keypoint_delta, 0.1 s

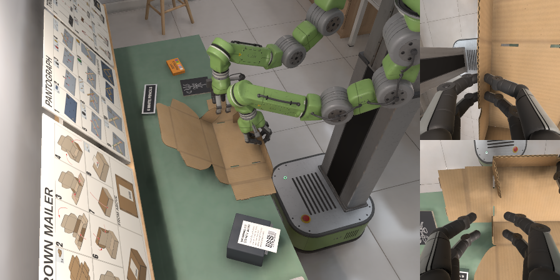R 26 1027 1063, 0 100 1, 21 1 -98, 48, tips 18 -31 147, 18 33 147, -18 31 146, -18 -27 146. L 163 1078 928, 29 96 4, -93 29 -21, 0, tips 18 -5 141, 18 -17 143, -18 -17 143, -18 -4 141. Base. Camera 1919, -1 76 65, 100 1 0

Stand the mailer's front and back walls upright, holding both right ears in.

R501527500503500482495499517t500510498i500485497m500486497r500515497 L500501500500499500500499500t500487492i500530484m500529484r500471475 B500500500
